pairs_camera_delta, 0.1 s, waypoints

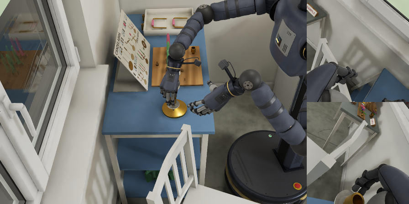R 91 -14 1606, 6 69 72, -36 69 -63, 36, tips 15 21 124, 23 72 125, 7 72 126, -10 40 66, -21 39 60. L 177 -27 1323, -36 -13 92, 61 -78 12, 96, tips 15 12 123, 21 -106 124, 4 -106 125, -13 -107 122, -28 -104 102. Base. Camera 1332, -6 -70 -72

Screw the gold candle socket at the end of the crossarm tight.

R: position x=+0 y=+0 z=+0 rotation rx=-1.2 ry=-14.3 rz=-14.7 grip=+1 thumb thumb_x=+0 thumb_y=+0 thumb_z=+0 index index_x=+1 index_y=+1 index_z=+0 middle middle_x=+0 middle_y=+0 middle_z=+0 ring ring_x=+0 ring_y=+0 ring_z=+0 little little_x=+0 little_y=+0 little_z=+0 | L: position x=+0 y=+0 z=+0 | base forward=+0 left=+0 turn_left=+0.0
